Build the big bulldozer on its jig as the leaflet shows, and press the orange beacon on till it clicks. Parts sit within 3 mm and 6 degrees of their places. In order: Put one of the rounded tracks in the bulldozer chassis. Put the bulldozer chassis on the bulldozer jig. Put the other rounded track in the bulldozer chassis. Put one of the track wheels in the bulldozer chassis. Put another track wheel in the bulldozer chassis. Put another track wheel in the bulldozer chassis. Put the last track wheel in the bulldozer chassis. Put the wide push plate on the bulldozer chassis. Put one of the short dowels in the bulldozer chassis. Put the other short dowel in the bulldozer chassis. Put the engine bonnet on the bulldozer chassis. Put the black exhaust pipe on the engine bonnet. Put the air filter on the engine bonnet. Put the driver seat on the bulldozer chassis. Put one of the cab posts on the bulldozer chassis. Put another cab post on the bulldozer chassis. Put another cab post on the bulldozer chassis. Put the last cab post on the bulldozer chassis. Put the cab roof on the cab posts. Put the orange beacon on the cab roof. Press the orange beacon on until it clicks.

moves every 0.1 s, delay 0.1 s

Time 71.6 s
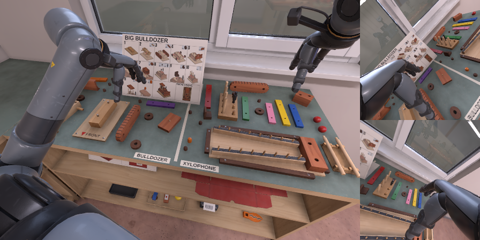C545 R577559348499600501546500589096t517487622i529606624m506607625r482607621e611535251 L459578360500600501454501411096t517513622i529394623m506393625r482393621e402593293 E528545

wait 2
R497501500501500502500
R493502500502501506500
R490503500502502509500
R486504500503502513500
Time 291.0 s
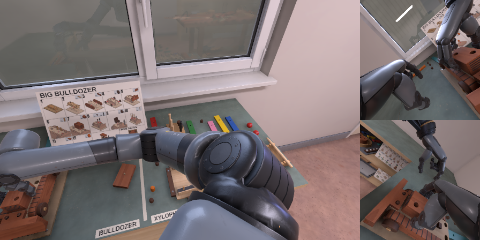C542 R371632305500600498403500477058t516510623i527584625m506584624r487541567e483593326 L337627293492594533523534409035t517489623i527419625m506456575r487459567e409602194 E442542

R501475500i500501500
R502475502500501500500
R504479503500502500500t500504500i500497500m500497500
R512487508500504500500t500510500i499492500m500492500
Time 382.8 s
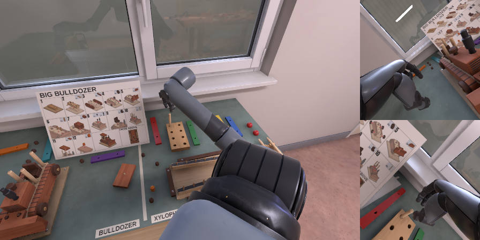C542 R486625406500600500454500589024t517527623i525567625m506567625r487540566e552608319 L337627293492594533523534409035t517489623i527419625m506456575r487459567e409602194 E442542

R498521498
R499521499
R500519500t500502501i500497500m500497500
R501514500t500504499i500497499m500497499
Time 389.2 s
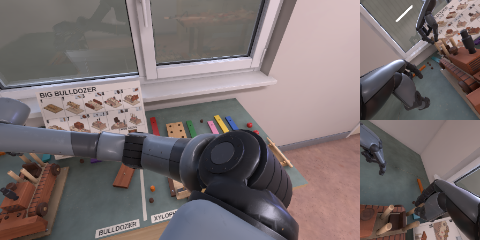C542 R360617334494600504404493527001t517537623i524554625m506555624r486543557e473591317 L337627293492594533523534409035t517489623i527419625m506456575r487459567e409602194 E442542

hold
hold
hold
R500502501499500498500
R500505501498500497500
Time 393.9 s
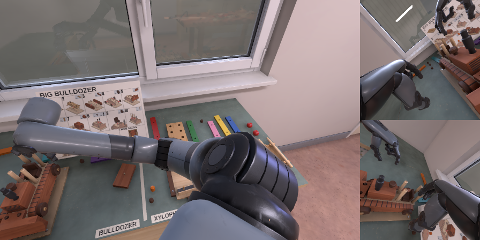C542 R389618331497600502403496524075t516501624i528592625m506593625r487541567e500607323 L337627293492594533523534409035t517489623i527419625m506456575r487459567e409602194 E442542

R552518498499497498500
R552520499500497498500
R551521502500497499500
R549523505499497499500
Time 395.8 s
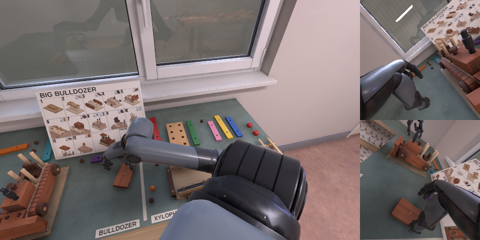C542 R442642337500600500401500513076t516500624i528593625m506593625r487541567e552610315 L337627293492594533523534409035t517489623i527419625m506456575r487459567e409602194 E442542

R502519500
R503523501
R502522500
R500519500t500502500i500498500m500498500
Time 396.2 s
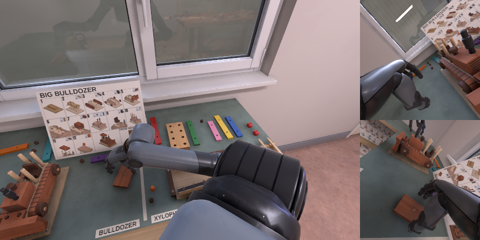C542 R443651337500600500401500513076t516500624i528593625m506593625r487541567e553612313 L337627293492594533523534409035t517489623i527419625m506456575r487459567e409602194 E442542

R500514500t500503500i500499500m500499500
R500510500t501512501i500495501m500494500r500500498
R500505500t500501500i500501500m500499500r500499500
Rt501509500i500496500m500495499r500500498
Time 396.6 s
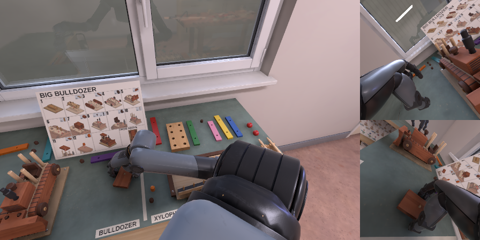C542 R443656337500600500401500513069t517505624i527590625m506590625r487541566e553612312 L337627293492594533523534409035t517489623i527419625m506456575r487459567e409602194 E442542

Rt500509500i500496500r500500497
Rt501516499i499491500m500492499
Rt501525497i499487499m500488498r500500497
Rt502524496i499488498m500487498r500500497
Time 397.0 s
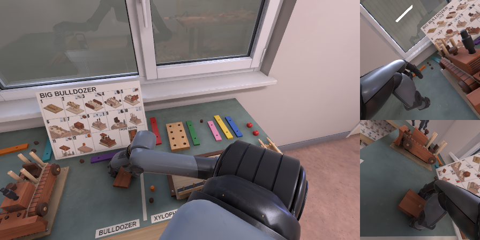C542 R443656337500600500401500513057t517512624i527585625m506585624r487540563e553612312 L337627293492594533523534409035t517489623i527419625m506456575r487459567e409602194 E442542

Rt502525495i499486498m500486498
Rt502526495i499486498m500486498r500500497
Ri499486499m500486498
Rr500501497
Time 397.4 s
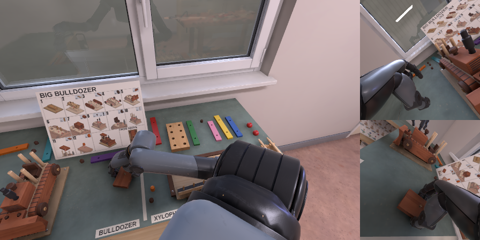C542 R443656337500600500401500513054t517512623i527583624m506583624r487540560e553612312 L337627293492594533523534409035t517489623i527419625m506456575r487459567e409602194 E442542

hold
hold
R500494500r500501499
R500486500
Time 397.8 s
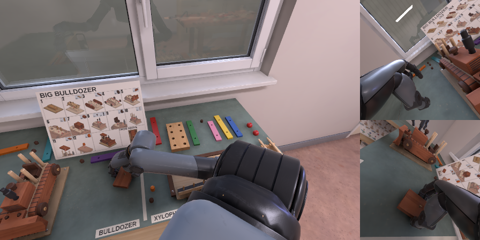C542 R443655337500600500401500513054t516512624i527583625m506583624r487542557e553612312 L337627293492594533523534409035t517489623i527419625m506456575r487459567e409602194 E442542

R499477498
R498471493500499500500
R495469482500496500500
R492469471500493500500
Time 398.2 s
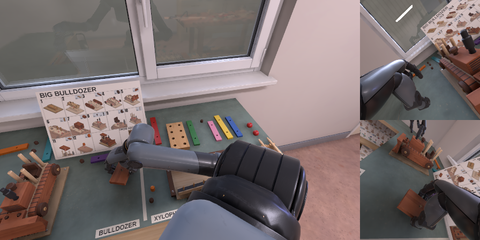C542 R442644333500600500401500511054t516512624i527583625m506583624r487542557e553611315 L337627293492594533523534409035t517489623i527419625m506456575r487459567e409602194 E442542

R488470467500492500500
R484471468500492500500
R473472475499492499500
R462473484499492499500
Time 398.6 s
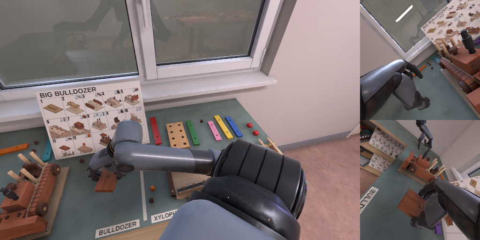C542 R434631320500600501400500498054t516512624i527583625m506583624r487542557e543611320 L337627293491594533523534409035t517489623i527419625m506456575r487459567e409602194 E442542

R453475493500493500500
R449478499500494500500
R448480504500494500500
R448482507500495501500
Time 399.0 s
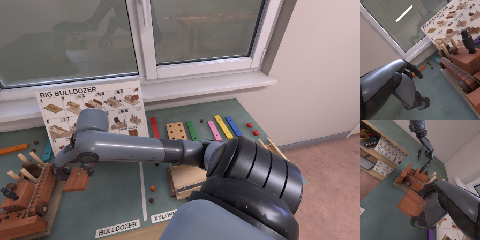C542 R412621319501600501401501488054t516512624i527583625m506583624r487542557e518607328 L337627293491594533523534409035t517489623i527419625m506456575r487459567e409602194 E442542

R447484510500496501500
R447485512500496501500
R447486512500496501500
R447486511500496501500
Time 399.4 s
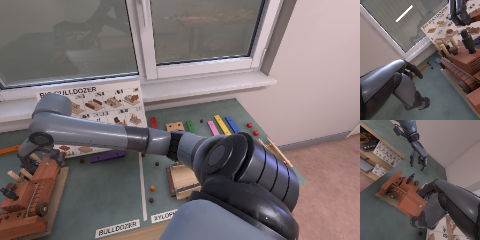C542 R389614323501600501402502482054t516512624i527583625m506583624r487542557e495598329 L337627293491594533523534409035t517489623i527419625m506456575r487459567e409602194 E442542

R451487511501496501500
R456489510501497501500
R466495508500498501500
R476502506500499501500
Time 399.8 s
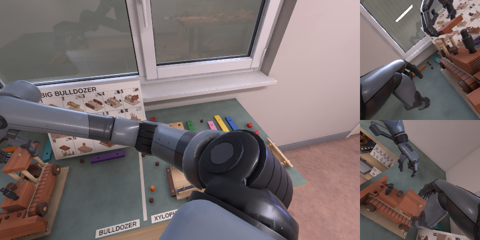C542 R370610327502600501403502476054t516512624i527583625m506583624r487542557e477587326 L337627293492594533523534409035t517489623i527419625m506456575r487459567e409602194 E442542

R487509504
R495513502
R500509502
R501503501
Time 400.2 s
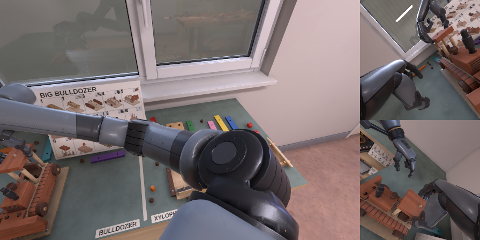C542 R366613328501600501403502476054t516512624i527583625m506583624r487542557e475586324 L337627293492594533523534409035t517489623i527419625m506456575r487459567e409602194 E442542

hold
hold
hold
R500503499502500501500
R500505499503500502500
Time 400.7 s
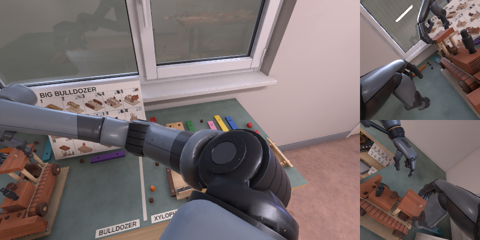C542 R366614328501600501403501476054t516512624i527583625m506583624r487542557e475586324 L337627293492594533523534409035t517489623i527419625m506456575r487459567e409602194 E442542

R500505499503500501500
R500504499
R500505500
R500506500
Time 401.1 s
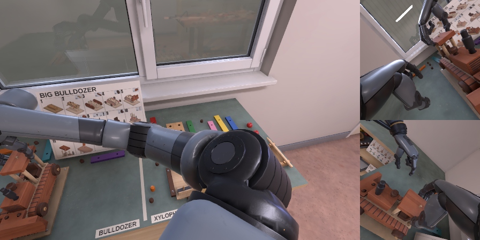C542 R366616328500600505403501476054t516512624i527583625m506583624r487542557e476588324 L337627293492594533523534409035t517489623i527419625m506456575r487459567e409602194 E442542

R500507500
R501507500
R501505499
hold
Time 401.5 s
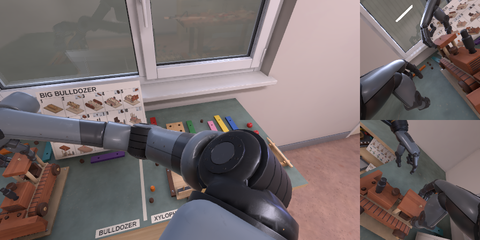C542 R366619328499600505403501476054t516512624i527583625m506583624r487542557e476589323 L337627293492594533523534409035t517489623i527419625m506456575r487459567e409602194 E442542

R500502500
hold
hold
hold
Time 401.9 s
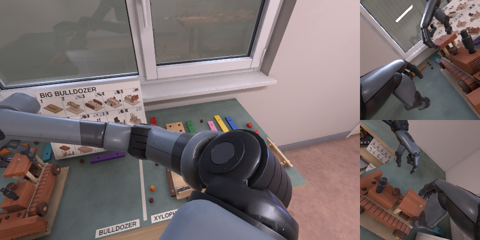C542 R366619328499600505403500476054t516512624i527583625m506583624r487542557e476589323 L337627293492594533523534409035t517489623i527419625m506456575r487459567e409602194 E442542

Rt502514499i500493500m500493499
Rt499500500i500499500m500499500
Rt500499500i500501500m500501500
Rt500499500i500502500m500502500
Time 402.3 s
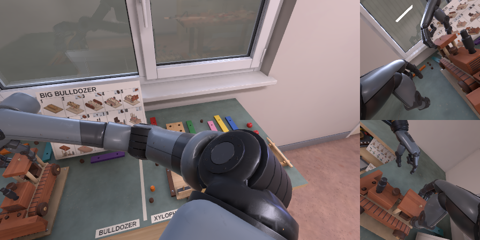C542 R366619328499600505403500476057t516511624i527584625m506584624r487542557e476589323 L337627293492594533523534409035t517489623i527419625m506456575r487459567e409602194 E442542

Rt500499500i500503500m500502500
Rt500498500i500503500m500503500
Rt500496500i500503500m500504500
Rt500496500i500501500m500502500r500499501
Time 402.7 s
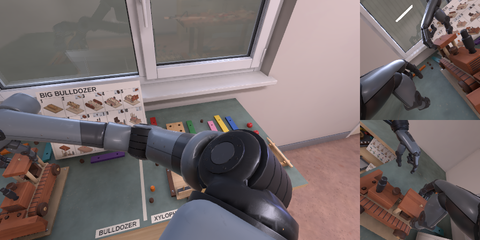C542 R366619328500600505403501476061t516509624i527587625m506587624r487542557e476589323 L337627293492594533523534409035t517489623i527419625m506456575r487459567e409602194 E442542

Rm500500501r500499505
Rt501499500i500499500m500499500
Rt501500500m500499500r500499506
Rr500499505
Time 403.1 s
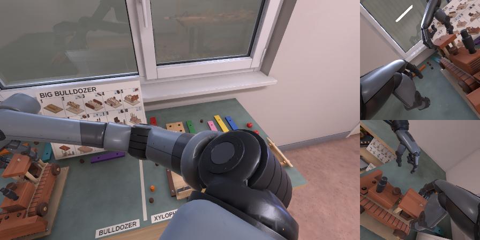C542 R366619328500600505403501476065t516506624i527587625m506587625r487541561e476589323 L337627293492594533523534409035t517489623i527419625m506456575r487459567e409602194 E442542

Rr500499504
Rt500501500r500500503 Li500498500m500500501
Lt499505501i501492501m500499512
Lt499514501i501485501m500489532
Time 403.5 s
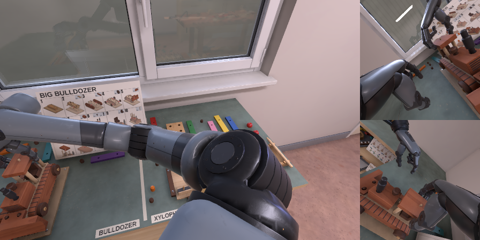C542 R366619328500600505403501476065t517506624i527587625m506587624r487540566e476589323 L337627293492594533523534409035t517489623i527418625m506456575r487459567e409602194 E442542

Lt500520499i502479499m500461546
Lt500519498m500440537
Li501490498m500454519
Lm500473502
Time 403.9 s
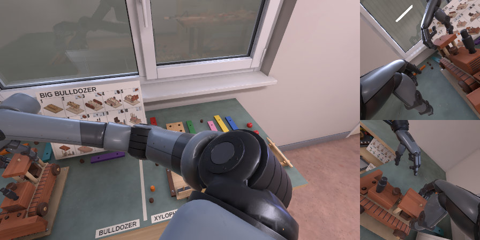C542 R366619328500600505403501476064t517506624i527587625m506587624r487540567e476589323 L337627293492594533523534409089t517510623i529397624m506412625r487459567e409602194 E442542

Li500498499m500488499
hold
hold
hold
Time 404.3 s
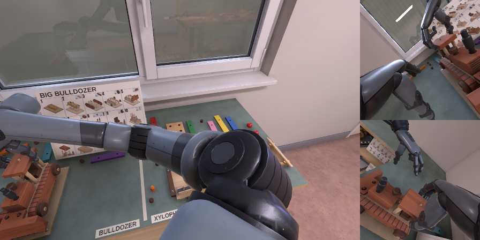C542 R366619328500600505403501476064t517506624i527587625m506587624r487540567e476589323 L337627293492594533523534409096t516513622i529397625m506394624r487459567e409602194 E442542

hold
hold
hold
hold
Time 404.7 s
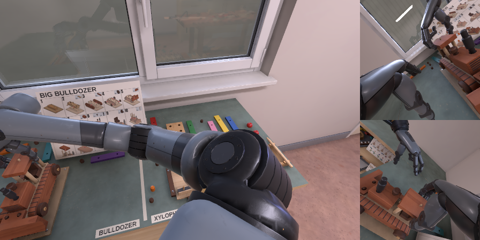C542 R366619328500600505403501476064t517506624i527587625m506587624r487540567e476589323 L337627293492594533523534409096t516513622i529398625m506393624r487459567e409602194 E442542

hold
hold
hold
R500494500t500496500i500504500m500504500 L503494500500501500500t500489502i500502500m500505500
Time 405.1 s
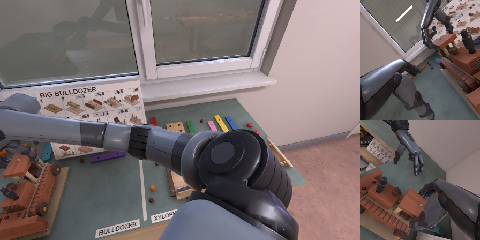C542 R366619328500600505403501476064t517506624i527587625m506587624r487540567e476589323 L337627293492594533523534409096t516513622i529398625m506393624r487459567e409602194 E442542

R500487500 L507487502t500483502i499508500m500510500
R501480500 L514478503499502500500t500483501i499510499m500512500
R501476500 L522473505498504499500t500488500i499508499m500512500
R501476502500499500500 L532472508498506499500t500489500i499507499m500512500
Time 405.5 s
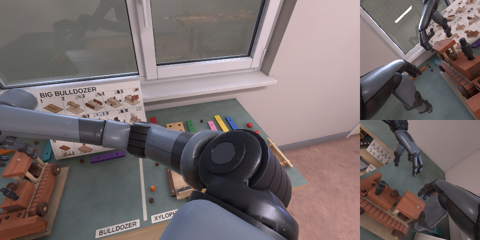C542 R366613328500600505403501476071t517503624i528591625m506591624r487540567e475586324 L342620293492594532520533408074t517496624i528408625m506404624r487459567e409602193 E442542

R502480506499498500500 L541475511497508499500t500487500i499510500m500512500
R506483513498495500500 L547484512496509499500t500485500i499512500m500512500
R509484520498492500500 L551492513496509499500i499512500m500512500
R510487523498491500500 L552497513496509499500t500498500i499512500m500512500
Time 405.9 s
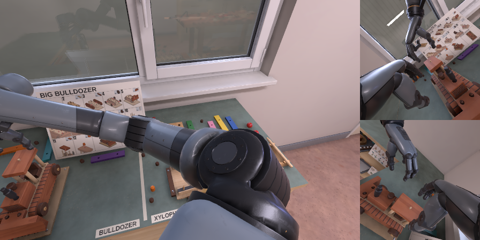C542 R368604332499600503404500471072t517503624i528591625m506591624r487540567e475582327 L360611298497596528510528405046t516482624i527419625m506418624r487459567e411604193 E442542

R509490522498492500500 L552499512496509499500t500499500i500505500m500505500
R507493516498494499500 L552500512496509499500t500499500i500505500m500505500
R505495510499496499500 L552500512496510499500i500501500m500501500r500500499
L552500512496510500500t501493499i500504499m500504499r500500498
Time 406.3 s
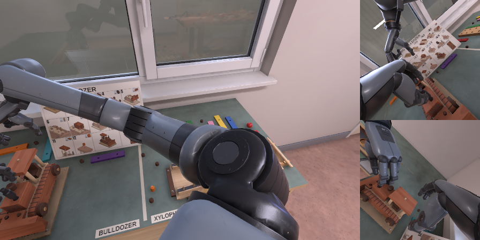C542 R371600340500600500408500460072t517503624i528591625m506591624r487540567e475577329 L383611303501597523497523403035t517479624i526428625m506427624r487459567e413606195 E442542

L552500512496509500500t500499500i500501500m500501500r500501500
R500500500 L552500512496509500500t500495499i500504499m500503499r500500499
L552499512496509500500t500502500i500499500m500500501r500500501
L552499512496509500500i500499500
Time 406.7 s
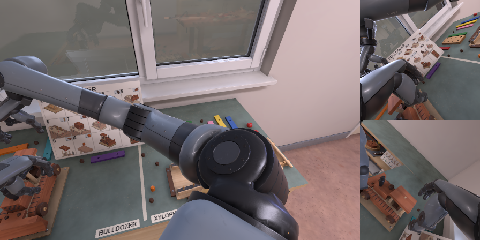C542 R372600341500600500409500460072t517503624i528591625m506591624r487540567e475577329 L406611308503599516483517403028t517475623i526431624m506430624r487460566e416607200 E442542

L551500512496509500500
L552500512497510501500
L552500512497510501500e499492517
L551499512497509501500e490484517
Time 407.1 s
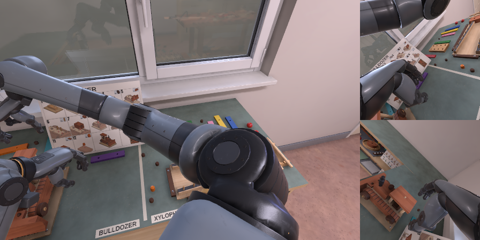C542 R372600340500600500409500460072t517503624i528591625m506591624r487540567e475577329 L429611313503599510469511405031t517477623i526429624m506429625r487460567e417606207 E442542

L551500512496508501500e490480519
R500500500 L551503512496509501500e490477521
L550507512497509501500e488472522
L545517510498507501500e490474519
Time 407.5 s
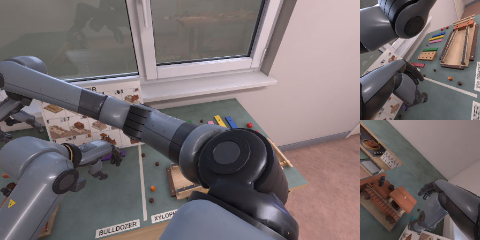C542 R372600341500600500409500460072t517503624i528591625m506591624r487540567e475577329 L452612318502600504456504410032t517477623i526429624m506429625r487460567e413595217 E442542

L538527508498506500500e501488516
L529538506498505500500
L522545504499504500500
L515544503500503500500
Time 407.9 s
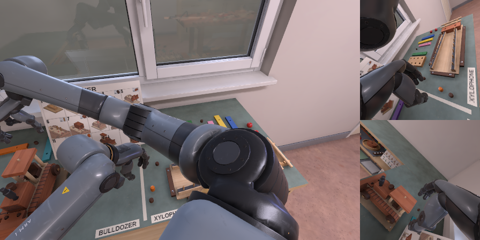C542 R372600340500600500409500460072t517503624i528591625m506591624r487540567e475577329 L468625322500600500448500414032t517477623i526429624m506429625r487460567e416594222 E442542

L510537502500502500500
L507526501
L505517500
L502508500
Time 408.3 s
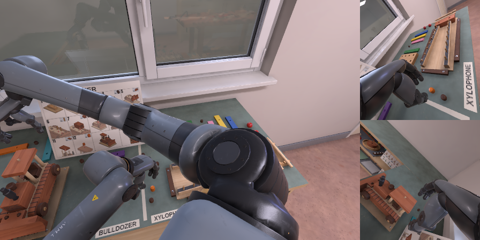C542 R372600340500600500409500460072t517503624i528591625m506591624r487540567e475577329 L472640323500600499446500416032t517477623i526429624m506429625r487460567e420598222 E442542

hold
L500500500500501500500
hold
hold
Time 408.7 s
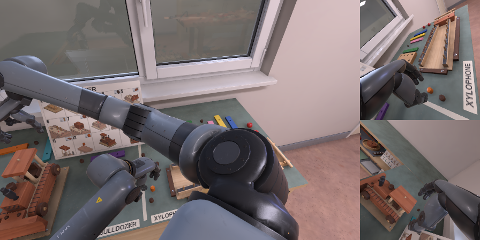C542 R372600341500600500409500460072t517503624i528591625m506591624r487540567e475577329 L473641323500600500446500416032t517477623i526429624m506429625r487460567e420598222 E442542

hold
hold
L502504501
L503510502
L503516501
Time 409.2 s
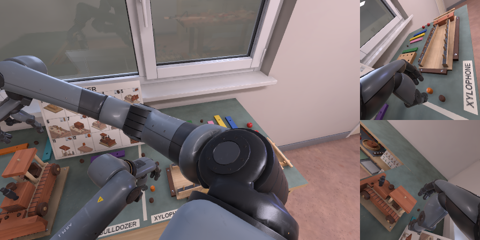C542 R372600341500600500409500460072t517503624i528591625m506591624r487540567e475577329 L473643323500600500446500416032t517477623i526429624m506429625r487460567e421599223 E442542

L503520501
L502520501501499500500
L501517500t500498500i500502500m500502499
L500513499t500497500i500501500
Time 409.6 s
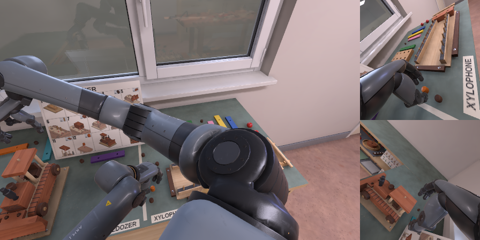C542 R372600341500600500409500460072t517503624i528591625m506591624r487540567e475577329 L474652324500600500446500416031t517477623i526429624m506429625r487460567e423602222 E442542

L500509499t501490498i500504499m500506498r500500498
Lt500499500i500500501m500501500r500501500
L500501500t500492498i500504499m500504499r500500499
L500500500t499503501i500500501m500500501r500500501
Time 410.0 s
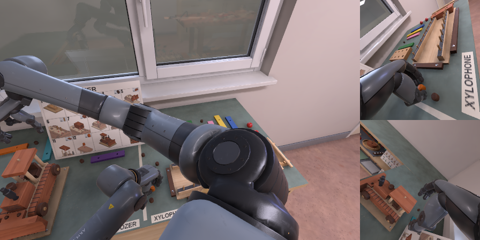C542 R372600341500600500409500460072t517503624i528591625m506591624r487540567e475577329 L474654324500600500446500416020t517470622i525433624m506434623r487460566e424602222 E442542

Lt499499501i500505500m500503501
Lm500503501
Lt500498501i500505500m500504500
Lt500496500i500505500m500505500
Lt500496500i500505500m500505500
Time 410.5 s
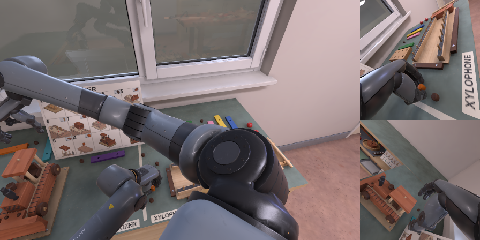C542 R372600341500600500409500460072t517503624i528591625m506591624r487540567e475577329 L474654324500600500446500416016t517470624i525437625m506438624r487460566e424602222 E442542

Lt500495500i500505500m500505500
Lt500501500m500505500
Lt501495499i500503499m500502499
Lt502486495i500506497m500505497r500500498
Lt503476491i499509496m500508495r500500497
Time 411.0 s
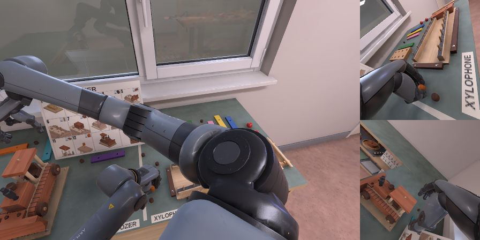C542 R372600341500600500409500460072t517503624i528591625m506591624r487540567e475577329 L474654324500600500446500416011t517469624i525441625m506442625r487460566e424602222 E442542

Lt503476491i499510496m500509495
Lt502478492i499512496m500510495r500500497
Lr500500497
Lt502479492
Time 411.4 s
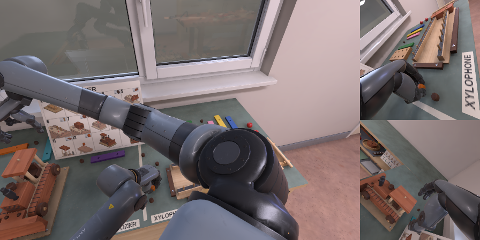C542 R372600341500600500409500460072t517503624i528591625m506591624r487540567e475577329 L474654324500600500446500416008t517466623i525441624m506442624r487460563e424602222 E442542

Lr500500497
hold
L500499500
R503497504 L500493500r500499498
